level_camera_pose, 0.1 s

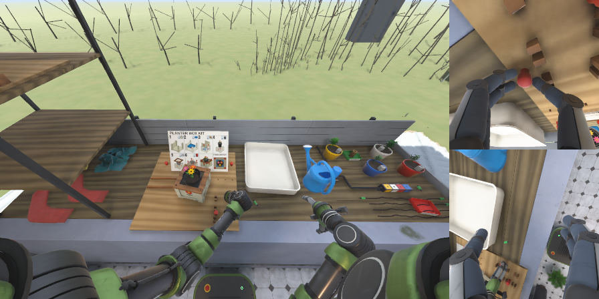R 388 673 259, 18 91 37, 29 31 -91, 124, tips 0 -71 145, 12 70 147, -12 70 147. L 55 887 407, 14 96 23, -85 0 53, 25, tips 0 22 145, 12 -20 147, -12 -21 146. Base. Head 0 46. Camera 928, 0 72 70, 100 0 0
R597668315518591537529531409124t500500500i500500500m500500500 L514722352514596523415500553025t500500500i500500500m500500500 B500500500 E500500

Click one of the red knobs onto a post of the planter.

R597668315518591537529531410124 L514722352515596523416500554018t500497500i500505500m500504500
